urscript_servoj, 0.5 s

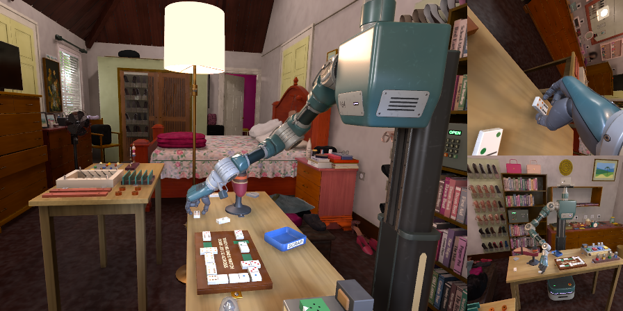R joints 21 48 -52 91 2 -54 42, 524 -306 819, 5 -42 -91, 99 12 0, 20, tips 15 22 124, 15 71 125, 6 43 74, -10 40 66, -21 39 59. Torso joints 837. Base. Camera 411 699 1217, -2 -99 -17, -100 2 3
servoj([0.3628, 0.8383, -0.9117, 1.5922, 0.0398, -0.9490, 0.7332])
rq_move(202)
set_thumb([0.015, 0.022, 0.124])
set_index([0.015, 0.071, 0.125])
set_middle([0.006, 0.043, 0.074])
set_ring([-0.010, 0.040, 0.066])
set_little([-0.021, 0.039, 0.059])
set_torso([0.837])
set_base([0.000, 0.000, 0.0000])

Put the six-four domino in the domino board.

servoj([0.3608, 0.8350, -0.9118, 1.5868, 0.0343, -0.9447, 0.7354])
rq_move(228)
set_thumb([0.015, 0.028, 0.124])
set_index([0.016, 0.062, 0.125])
set_middle([0.006, 0.043, 0.075])
set_ring([-0.010, 0.040, 0.067])
set_little([-0.021, 0.039, 0.060])
